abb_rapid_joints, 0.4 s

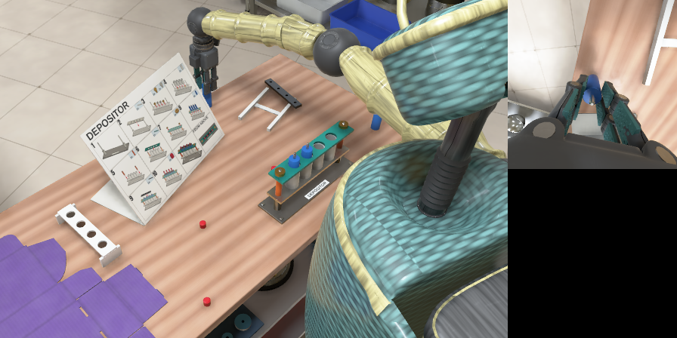R joints 94 1 55 33 -59 -76 -82, 1026 -23 90, 0 -1 -100, -95 -32 0, 27. Torso joints 660. Base. Camera -257 457 1106, 62 -32 -72, -45 -90 2
MoveAbsJ [94.0,1.1,55.2,33.0,-58.5,-75.5,-81.9], vmax, fine, tool0;
g_MoveTo 26.6;
Set_torso [660.5];
Set_base [0.0,0.0,0.0];

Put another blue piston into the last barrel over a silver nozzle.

MoveAbsJ [95.7,1.8,55.0,34.9,-58.1,-75.9,-81.1], vmax, fine, tool0;
g_MoveTo 0.0;
